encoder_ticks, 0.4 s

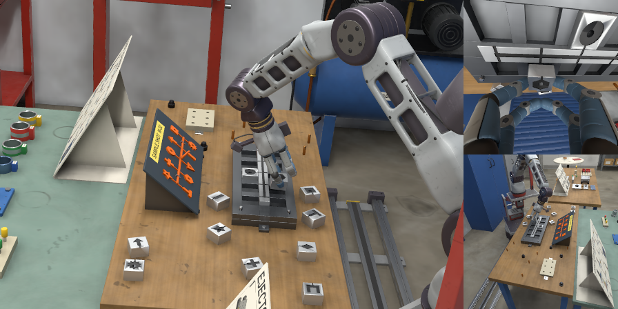R joints -4 45 87 -27 65 53, 870 -58 77, -20 -42 -88, 84 -53 7, 34, tips 18 -24 146, 18 26 146, -18 6 141, -18 -6 141. Torso joints 396. Base. Camera -302 1106 967, 68 -57 -46, -61 -79 8
1998,2565,3040,1743,2783,2650,34,18,-24,146,18,26,146,-18,6,141,-18,-6,141,396,0,0,2048

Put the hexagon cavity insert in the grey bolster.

1995,2573,3038,1743,2778,2655,20,18,-5,139,18,-2,136,-18,0,138,-18,0,138,396,0,0,2048
